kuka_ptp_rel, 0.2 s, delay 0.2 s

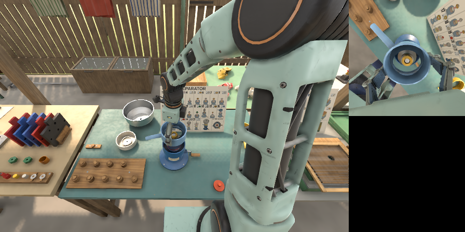R joints -1 19 22 120 -10 43 -44, 406 139 223, -1 0 -100, 96 -29 -1, 118. Torso joints 422. Base. Camera 0 135 766, 69 0 -73, 0 -100 0

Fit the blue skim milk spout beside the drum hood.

PTP_REL {A1 -1.00, A2 2.37, A3 -1.06, A4 0.84, A5 -1.60, A6 -3.12, A7 1.41}
GRIP(110.0)
